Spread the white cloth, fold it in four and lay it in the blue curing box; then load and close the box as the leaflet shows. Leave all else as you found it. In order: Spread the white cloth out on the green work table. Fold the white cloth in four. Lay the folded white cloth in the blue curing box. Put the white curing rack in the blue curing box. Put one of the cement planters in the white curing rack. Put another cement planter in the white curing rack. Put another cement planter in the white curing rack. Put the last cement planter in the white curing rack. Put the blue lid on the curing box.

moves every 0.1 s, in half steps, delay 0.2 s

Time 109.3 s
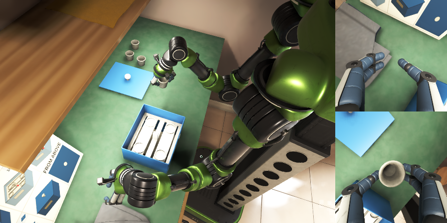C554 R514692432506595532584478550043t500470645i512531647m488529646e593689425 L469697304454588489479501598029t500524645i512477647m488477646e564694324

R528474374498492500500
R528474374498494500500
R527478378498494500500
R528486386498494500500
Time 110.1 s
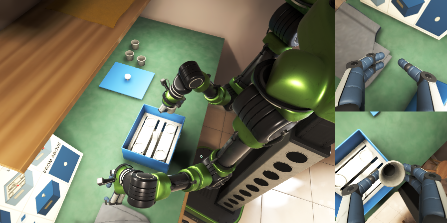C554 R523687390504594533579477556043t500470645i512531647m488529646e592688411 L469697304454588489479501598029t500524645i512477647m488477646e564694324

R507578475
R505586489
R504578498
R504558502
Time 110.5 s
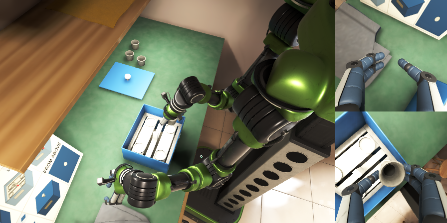C554 R524698383504595532579477557043t500470645i512531647m488529646e597689410 L469697304454588489479501598029t500524645i512477647m488477646e564694324

R504532502
R502514500
R502502500
hold
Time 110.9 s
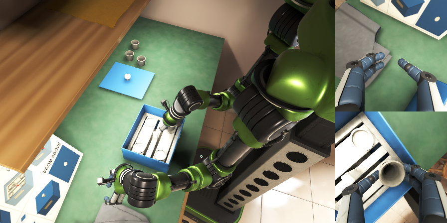C554 R524707383504595532579477557043t500470645i512531647m488529646e602691413 L469697304454588489479501598029t500524645i512477647m488477646e564694324

hold
R504502502496498498500
R504506504492498497500
R504512504492498497500
R504516502494500497500
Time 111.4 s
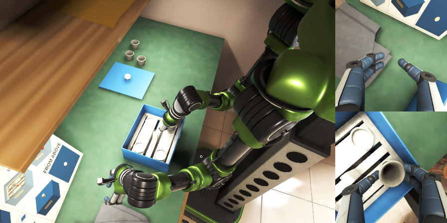C554 R524708382504595531578478558043t500470645i512531647m488529646e603691413 L469697304454588489479501598029t500524645i512477647m488477646e564694324

R504516500
R502512500
hold
R502502502
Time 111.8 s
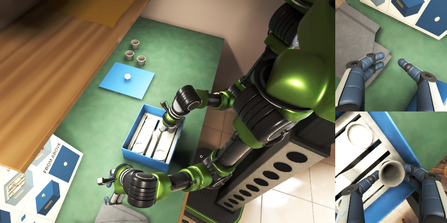C554 R525711383506596527578478559043t500470645i512531647m488529646e604691415 L469697304454588489479501598029t500524645i512477647m488477646e564694324

hold
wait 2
Rt500508499i500492499m500493499
Rt500501500i500499500m500499500
Rt500499500i500501500m500501500
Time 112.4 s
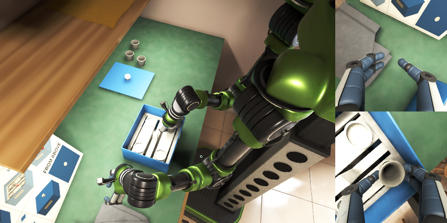C554 R525712383506596527578478559043t500470645i512531647m488529646e604691415 L469697304454588489479501598029t500524645i512477647m488477646e564694324

Rt500498500i500503500m500503500
Rt500497500i500504500m500504500
Ri500503500
Ri500501500
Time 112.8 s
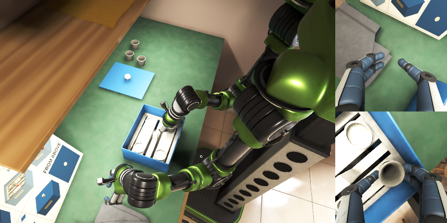C554 R525712383506596527578478559047t500467645i512533647m488531647e604691415 L469697304454588489479501598029t500524645i512477647m488477646e564694324

Ri500501500
R502490500m500501500
R502472500
R502440502
R502408502m500501500
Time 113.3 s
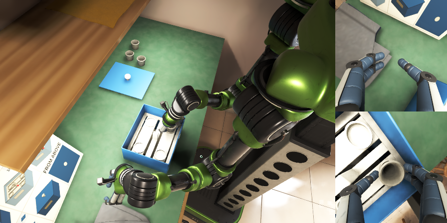C554 R525711383506596527578478559052t500465645i512534647m488534647e604691415 L469697304454588489479501598029t500524645i512477647m488477646e564694324

R499392510500498500500
R496396521498498500500
R490416537498496500500t500492500i500508500m500508500
R484438556496494502500t500490500i500509500m500510500
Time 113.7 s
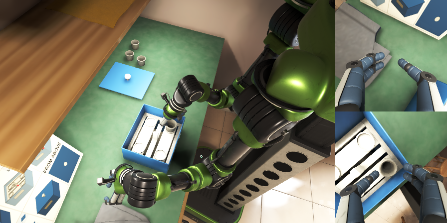C554 R524696383505596527577479560052t500465645i512535647m488534647e598689412 L469697304454588489479501598029t500524645i512477647m488477646e564694324

R478466577494490503500
R470490596494488503500
R466510610492488503500
R463522619492486503500
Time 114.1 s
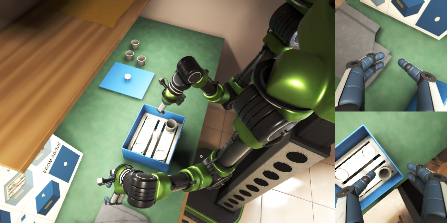C554 R521686394503597524575482564070t500456645i512543647m488543647e592687412 L469697304454588489479501598029t500524645i512477647m488477646e564694324

R461528623492486505500
R461528625492486505500
R461528625492486505500
R461528623493486507500
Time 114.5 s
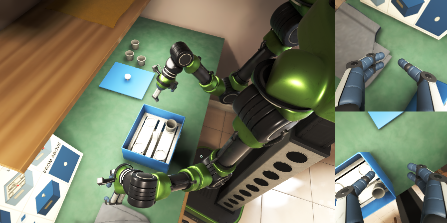C554 R514690414499598520570486570071t500455645i512543647m488544647e592688421 L469697304454588489479501598029t500524645i512477647m488477646e564694324

R461530623493484507500
R461530623493484507500
R461528625493484507500
R459528625493486507500
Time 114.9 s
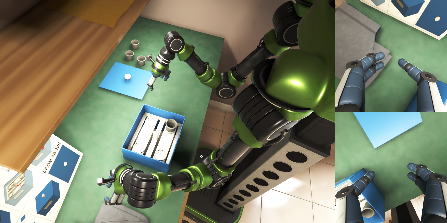C554 R506695436495599515563492577071t500455645i512543647m488544647e591688429 L469697304454588489479501598029t500524645i512477647m488477646e564694324

R461528625493486507500
R461528623493486507500
R461528623493486507500
R461530623495486507500
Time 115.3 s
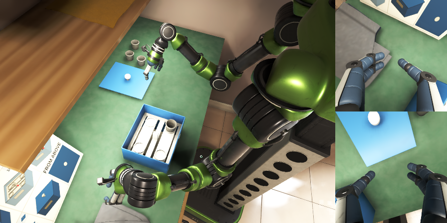C554 R499700458490599509556498583071t500455645i512544647m488544647e586685439 L469697304454588489479501598029t500524645i512477647m488477646e564694324

R461530623495486507500
R461528623495484509500 L502498500
R459528623495484509500
R461526623495486509500
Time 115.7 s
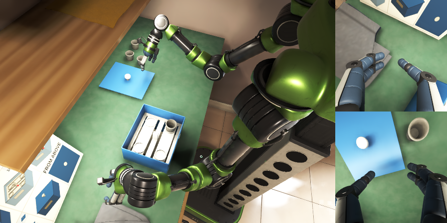C554 R491706480486599504549504587071t500455645i512544647m488544647e580679450 L469697304454588489479501598029t500524645i512477647m488477646e564694324

R466524608495488507500
R475518585497490506500
R484512554
hold
